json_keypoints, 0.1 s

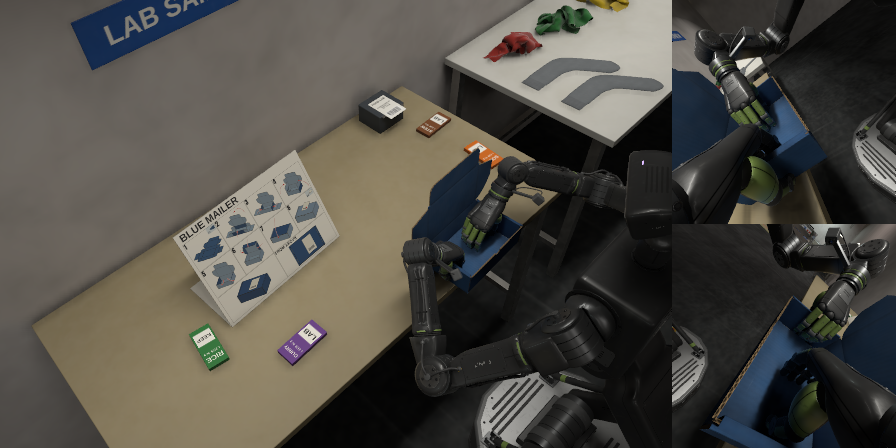R 428 -52 867, 1 0 -100, -1 100 0, 58, tips 14 10 124, 22 84 125, 5 84 125, -13 86 122, -28 88 109. L 411 115 878, -6 -7 -100, -3 100 -7, 15, tips 15 -34 123, 20 -63 124, 4 -64 124, -13 -66 121, -28 -68 109. Base. Camera -117 914 2186, 51 -40 -76, -68 -73 -7
{"right": {"points": [426.6, -52.6, 986.7, 428.3, -91.3, 866.5, 427.2, -12.9, 866.9], "thumb": [14.3, 10.3, 123.6], "index": [22.1, 83.6, 124.9], "middle": [4.5, 83.8, 124.7], "ring": [-12.7, 85.7, 122.0], "little": [-27.9, 88.2, 109.2]}, "left": {"points": [417.9, 123.4, 997.6, 410.6, 132.4, 876.9, 411.6, 97.9, 879.2], "thumb": [14.8, -33.5, 123.0], "index": [20.3, -62.6, 124.5], "middle": [3.9, -63.6, 123.9], "ring": [-12.5, -66.4, 120.6], "little": [-28.0, -68.3, 108.5]}, "base": [0.0, 0.0, 0.000]}

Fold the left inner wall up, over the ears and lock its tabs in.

{"right": {"points": [427.1, -52.9, 973.1, 428.0, -95.1, 853.7, 427.3, -14.0, 852.6], "thumb": [15.3, 8.9, 124.0], "index": [21.4, 84.7, 125.3], "middle": [4.0, 85.5, 125.6], "ring": [-12.7, 85.9, 122.0], "little": [-27.8, 87.3, 108.9]}, "left": {"points": [418.1, 121.4, 994.9, 412.9, 131.8, 874.2, 413.6, 97.5, 876.2], "thumb": [14.7, -33.8, 122.4], "index": [20.3, -63.1, 124.5], "middle": [3.9, -64.2, 123.9], "ring": [-12.5, -65.1, 120.7], "little": [-27.8, -67.8, 108.5]}}
